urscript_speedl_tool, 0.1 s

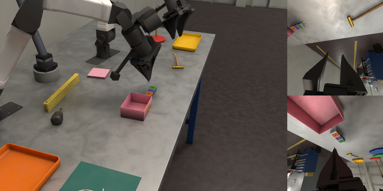R 25 452 879, 44 83 34, -74 12 66, 2. L 138 369 1092, 39 84 -38, 72 -2 69, 40. Camera 1340, 1 51 86, 100 -2 0

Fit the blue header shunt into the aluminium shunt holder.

speedl(in_tool([-0.001, -0.015, 0.055, -0.70, 0.15, -0.67]), a=5) # right
rq_move(255) # right
speedl(in_tool([0.000, 0.000, 0.000, 0.00, 0.00, 0.00]), a=5) # left
rq_move(119) # left
